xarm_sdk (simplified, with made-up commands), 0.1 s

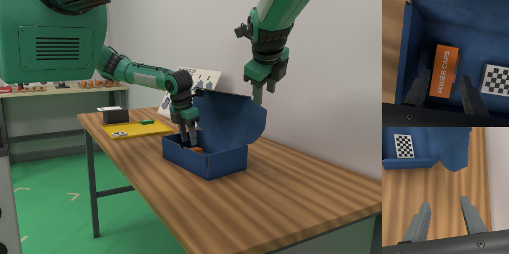R 511 -263 270, 43 43 -79, 87 4 49, 44. L 496 64 70, 21 2 -98, 5 -100 -1, 44. Base. Camera -101 -846 392, 54 81 -25, 83 -55 0
right.set_servo_cartesian([511.1, -263.3, 270.2, 148.2, -20.9, 104.9])
right.set_gripper_position(337)
left.set_servo_cartesian([496.2, 63.6, 69.6, -179.5, -12.1, 2.5])
left.set_gripper_position(341)
base.move(0.0, 0.0, 0.0)

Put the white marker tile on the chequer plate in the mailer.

right.set_servo_cartesian([511.0, -263.6, 270.2, 148.2, -20.9, 104.9])
left.set_servo_cartesian([492.4, 71.5, 115.4, -179.3, -12.0, 2.8])
base.move(-0.1, -0.1, 0.0)
